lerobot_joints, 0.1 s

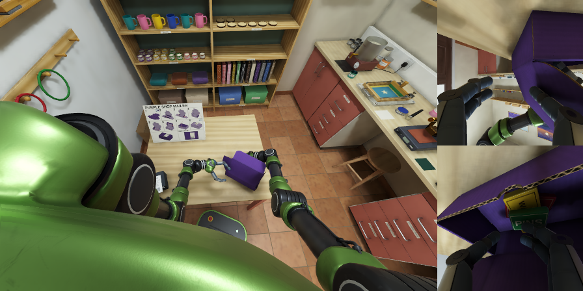R joints -13 25 39 62 -65 111, 492 21 869, -39 33 -86, -46 -88 -13, 34, tips 0 -25 145, 12 27 147, -12 24 146. L joints 20 -7 68 90 -69 134, 394 99 918, -3 -94 -34, 99 -7 12, 61, tips 0 41 146, 12 -37 147, -12 -37 147. Torso joints 823. Base. Camera 91 25 1812, 47 19 -86, 38 -93 0
{"right_j1.pos": -12.7, "right_j2.pos": 24.6, "right_j3.pos": 38.6, "right_j4.pos": 61.6, "right_j5.pos": -65.1, "right_j6.pos": 110.9, "right_grip.pos": 27, "right_thumb_x.pos": 0.0, "right_thumb_y.pos": -25.1, "right_thumb_z.pos": 145.4, "right_index_x.pos": 11.5, "right_index_y.pos": 27.2, "right_index_z.pos": 147.4, "right_middle_x.pos": -11.5, "right_middle_y.pos": 23.8, "right_middle_z.pos": 146.5, "left_j1.pos": 20.5, "left_j2.pos": -7.4, "left_j3.pos": 67.5, "left_j4.pos": 89.7, "left_j5.pos": -68.9, "left_j6.pos": 133.8, "left_grip.pos": 48, "left_thumb_x.pos": 0.0, "left_thumb_y.pos": 41.2, "left_thumb_z.pos": 145.9, "left_index_x.pos": 11.5, "left_index_y.pos": -36.9, "left_index_z.pos": 146.7, "left_middle_x.pos": -11.5, "left_middle_y.pos": -37.1, "left_middle_z.pos": 146.8, "t1.pos": 822.5, "forward.pos": 0.0, "left.pos": 0.0, "turn_left.pos": 0.0}

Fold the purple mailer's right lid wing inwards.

{"right_j1.pos": -12.6, "right_j2.pos": 25.0, "right_j3.pos": 35.8, "right_j4.pos": 63.8, "right_j5.pos": -64.5, "right_j6.pos": 108.0, "right_grip.pos": 26, "right_thumb_x.pos": 0.0, "right_thumb_y.pos": -24.7, "right_thumb_z.pos": 145.1, "right_index_x.pos": 11.5, "right_index_y.pos": 26.2, "right_index_z.pos": 149.4, "right_middle_x.pos": -11.5, "right_middle_y.pos": 24.4, "right_middle_z.pos": 146.6, "left_j1.pos": 23.7, "left_j2.pos": -6.4, "left_j3.pos": 64.8, "left_j4.pos": 90.0, "left_j5.pos": -73.0, "left_j6.pos": 128.8, "left_grip.pos": 56, "left_thumb_x.pos": 0.0, "left_thumb_y.pos": 51.1, "left_thumb_z.pos": 145.2, "left_index_x.pos": 11.5, "left_index_y.pos": -37.3, "left_index_z.pos": 146.7, "left_middle_x.pos": -11.5, "left_middle_y.pos": -37.4, "left_middle_z.pos": 146.9, "t1.pos": 821.6, "forward.pos": 0.1, "left.pos": 0.0, "turn_left.pos": 0.0}
